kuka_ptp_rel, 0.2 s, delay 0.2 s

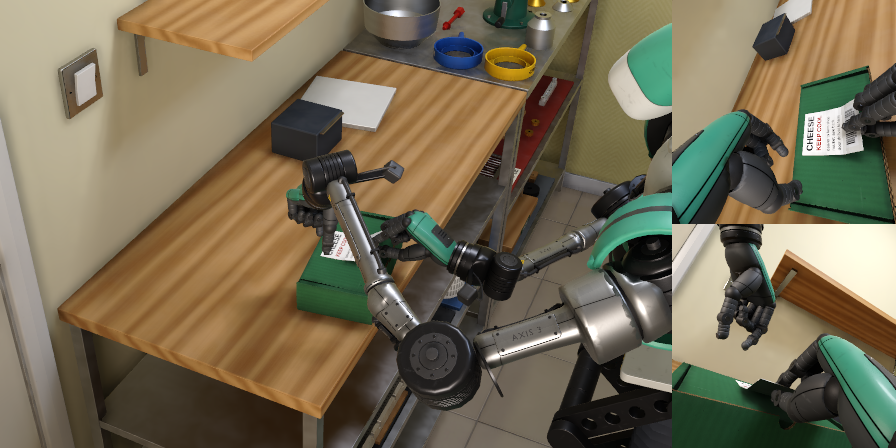R joints 24 22 -63 109 -71 -65 98, 509 10 919, 88 11 -46, 48 -16 86, 0, tips 16 41 124, 18 51 126, 6 45 63, -10 43 56, -22 42 51. L joints 66 34 -49 91 69 -75 -8, 571 84 964, -1 1 -100, -63 78 1, 19, tips 15 -23 125, 15 -70 125, 7 -43 74, -10 -40 66, -21 -39 60. Torso joints 249. Base. Camera 60 1159 1863, 33 -73 -59, -90 -43 2

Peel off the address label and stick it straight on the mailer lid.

L: PTP_REL {A1 -0.91, A2 -1.87, A3 -1.29, A4 -1.22, A5 -1.88, A6 1.69, A7 0.63}
L: GRIP(19.0)
